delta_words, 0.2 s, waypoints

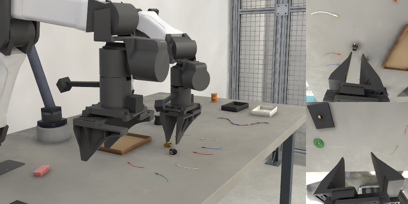R -115 224 660, -4 100 2, 43 0 90, 75. L 46 301 950, -1 100 2, -82 -2 58, 28. Camera 340, 0 20 98, 100 2 0

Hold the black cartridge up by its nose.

L right 2 down 6 near 3 cw 1
